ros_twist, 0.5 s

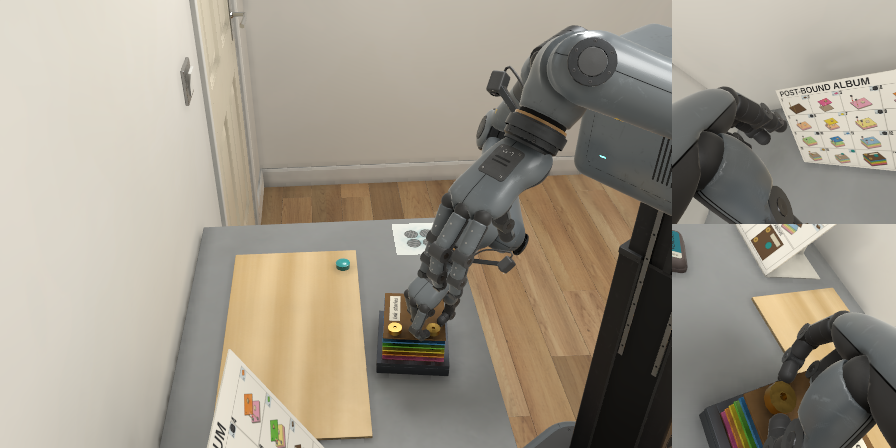R 398 -187 942, -1 1 -100, 100 -8 -1, 16, tips 17 24 108, 26 67 110, 6 45 64, -14 43 57. L 602 59 1367, 0 0 -100, -100 0 0, 96, tips 17 13 122, 29 -106 123, 6 -107 125, -18 -107 121. Base. Camera 1103 477 1858, -49 -66 -58, -79 61 -3

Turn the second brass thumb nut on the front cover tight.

right_twist: {linear: {x: 0.004, y: 0.008, z: -0.003}, angular: {x: 0.01, y: -0.01, z: 1.92}}
right_gripper: {position: 0.017}
right_thumb: {thumb_x: 0.000, thumb_y: 0.004, thumb_z: -0.004}
right_index: {index_x: -0.001, index_y: 0.000, index_z: -0.002}
right_middle: {middle_x: 0.000, middle_y: -0.002, middle_z: 0.017}
right_ring: {ring_x: 0.000, ring_y: -0.003, ring_z: 0.016}
left_twist: {linear: {x: 0.000, y: 0.000, z: 0.000}, angular: {x: 0.00, y: 0.00, z: 0.00}}
left_gripper: {position: 0.096}
left_thumb: {thumb_x: 0.000, thumb_y: 0.000, thumb_z: 0.000}
left_index: {index_x: 0.000, index_y: 0.000, index_z: 0.000}
left_middle: {middle_x: 0.000, middle_y: 0.000, middle_z: 0.000}
left_ring: {ring_x: 0.000, ring_y: 0.000, ring_z: 0.000}
cmd_vel: {linear: {x: 0.000, y: 0.000}, angular: {z: 0.000}}
